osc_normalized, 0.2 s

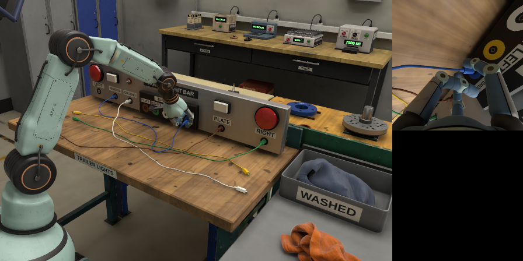R 562 -116 907, 47 1 -88, 88 0 47, 31, tips 0 28 101, 18 10 147, -18 10 146. Base. Camera -487 -884 1485, 76 50 -42, 57 -82 4

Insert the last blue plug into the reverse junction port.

[-0.001, 0.001, 0.003, 0.000, 0.000, 0.000, 0.57, 0.000, 0.000, 0.000, 0.000, 0.000, 0.000, 0.000, 0.000, 0.000, 0.000, 0.000, 0.000]
